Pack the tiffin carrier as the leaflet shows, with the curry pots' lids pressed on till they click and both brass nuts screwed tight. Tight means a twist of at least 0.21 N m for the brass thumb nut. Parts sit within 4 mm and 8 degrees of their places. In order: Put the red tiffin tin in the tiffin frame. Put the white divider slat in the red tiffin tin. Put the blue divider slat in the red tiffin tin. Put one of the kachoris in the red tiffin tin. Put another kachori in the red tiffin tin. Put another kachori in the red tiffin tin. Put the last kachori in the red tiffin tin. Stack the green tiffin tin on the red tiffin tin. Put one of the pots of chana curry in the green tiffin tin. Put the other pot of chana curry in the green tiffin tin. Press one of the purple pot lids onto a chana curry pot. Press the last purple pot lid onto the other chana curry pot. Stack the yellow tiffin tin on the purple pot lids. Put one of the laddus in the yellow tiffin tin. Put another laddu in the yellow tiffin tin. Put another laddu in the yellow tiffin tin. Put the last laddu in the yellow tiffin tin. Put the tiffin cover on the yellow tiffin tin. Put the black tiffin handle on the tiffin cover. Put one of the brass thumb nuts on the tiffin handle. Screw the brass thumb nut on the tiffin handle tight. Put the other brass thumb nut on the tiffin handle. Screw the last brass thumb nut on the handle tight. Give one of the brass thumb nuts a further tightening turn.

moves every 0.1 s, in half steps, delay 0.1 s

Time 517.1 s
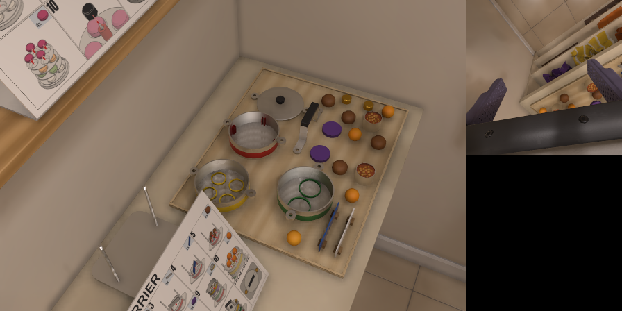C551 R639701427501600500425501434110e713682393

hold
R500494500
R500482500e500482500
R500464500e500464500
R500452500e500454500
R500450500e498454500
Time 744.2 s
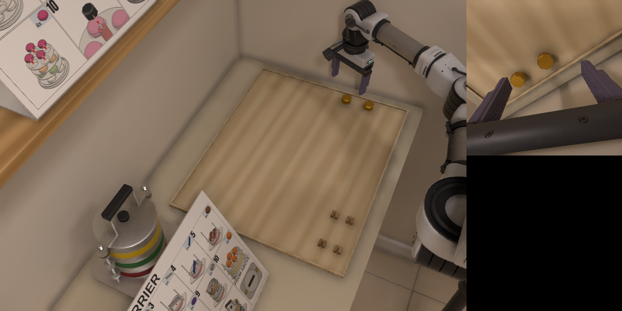C551 R571755520501600500435501576095e618698442

R498520500
hold
R500500500
hold
R500500500500500500460
R500500500500498500460
R500500500500500500460
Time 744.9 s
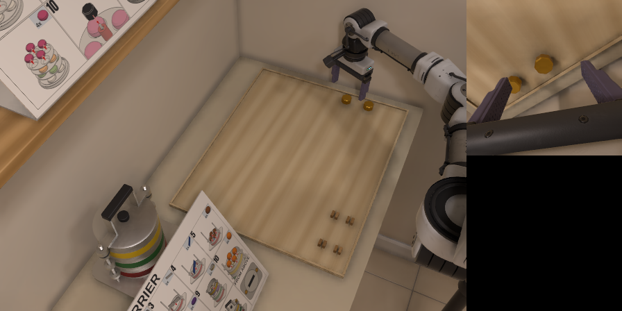C551 R571759520501600500435501576095e618699442

hold
R500500500500500500460
R500500500500500500469
hold
hold
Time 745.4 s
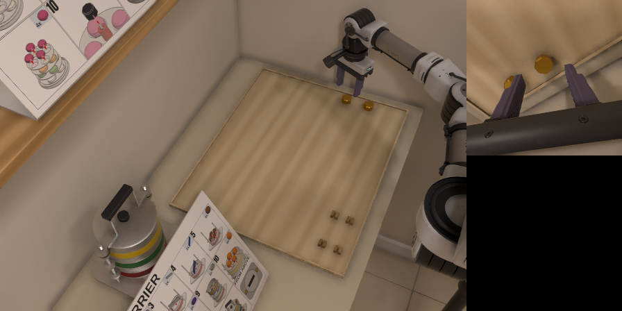C551 R571759520501600500435500576055e618699442

hold
hold
R500502500
R500518500500498500500
R500534500
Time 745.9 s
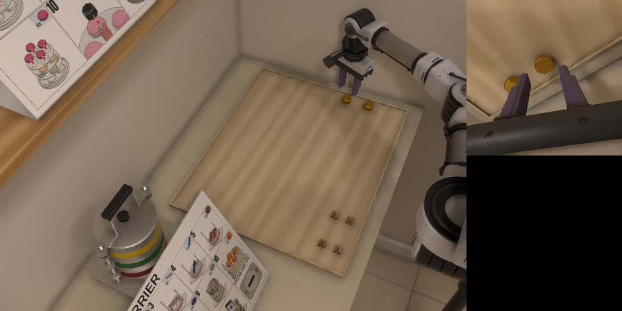C551 R571759520501600500435500576040e618700442

R500542500500498500500
R500542500
R500532500
R500520500
R500510500
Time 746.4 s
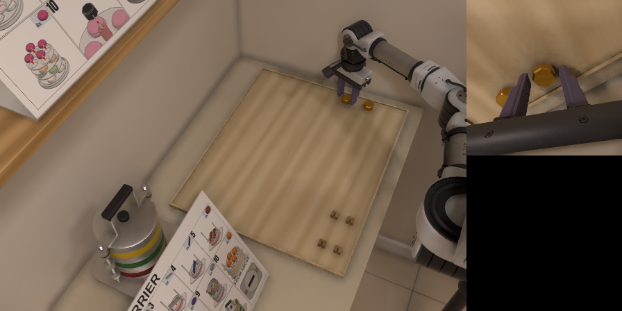C551 R571769520501600500434501575040e617705442

hold
hold
hold
R500500500500500500461
hold
hold
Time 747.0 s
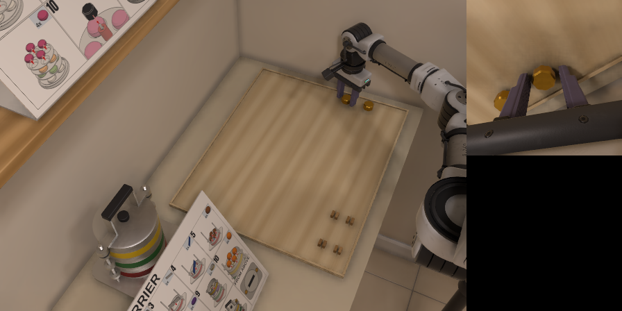C551 R571770520501600500434500575031e618705442

hold
hold
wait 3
R500482500
R496462496500498500500
R479442480500492500500
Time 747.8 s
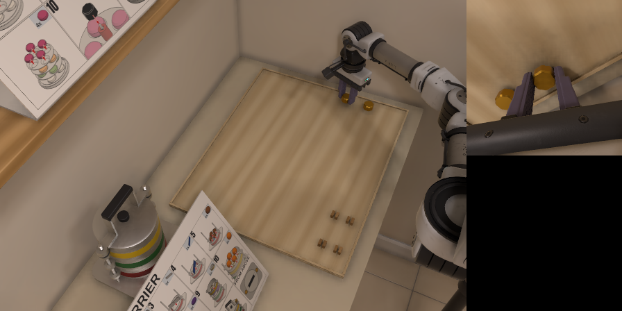C551 R571766520501600500434500575028e618703442

R457436461500484500500
R434444439500474500500e512484495
R418460422498468500500e508488497
R410466415498464500500e498486502
R410466415498464500500
